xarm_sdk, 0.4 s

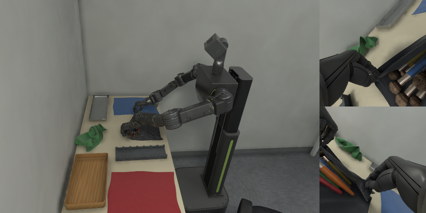R 528 -218 70, 45 20 -87, 88 5 47, 0, tips 14 32 105, 18 42 105, 4 39 105, -11 38 102, -23 40 91. L 607 -11 40, 7 -10 -99, -95 31 -10, 0, tips 12 -33 104, 19 -40 105, 7 -41 106, -11 -38 102, -24 -40 92. Base. Camera 636 1297 1069, -16 -84 -52, -99 14 7
right.set_servo_cartesian([527.6, -218.1, 70.3, 151.6, -8.6, 98.0])
right.set_gripper_position(0)
right.move_thumb(14.1, 31.7, 105.1)
right.move_index(17.8, 41.9, 105.4)
right.move_middle(4.2, 38.9, 105.0)
right.move_ring(-10.6, 37.9, 102.3)
right.move_little(-23.0, 39.9, 91.3)
left.set_servo_cartesian([607.5, -11.1, 40.0, -174.2, -4.0, -108.5])
left.set_gripper_position(0)
left.move_thumb(12.4, -33.0, 103.9)
left.move_index(18.6, -39.8, 104.8)
left.move_middle(6.8, -41.5, 105.7)
left.move_ring(-10.6, -38.1, 101.7)
left.move_little(-23.5, -39.6, 91.9)
base.move(0.0, 0.0, 0.0)

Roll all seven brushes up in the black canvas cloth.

right.set_servo_cartesian([527.4, -218.0, 70.4, 151.6, -8.6, 98.0])
right.set_gripper_position(6)
right.move_thumb(16.9, 63.0, 89.2)
right.move_index(15.7, 24.6, 97.3)
right.move_middle(4.2, 31.1, 101.0)
right.move_ring(-10.6, 37.8, 102.3)
right.move_little(-23.0, 39.7, 91.3)
left.set_servo_cartesian([600.3, -9.1, 45.1, -172.2, -4.4, -106.8])
left.move_thumb(16.7, -60.2, 89.8)
left.move_index(15.1, -23.7, 96.3)
left.move_middle(3.7, -31.4, 100.6)
left.move_ring(-10.6, -38.0, 101.6)
left.move_little(-23.3, -40.4, 91.9)
base.move(0.0, 0.2, 0.0)
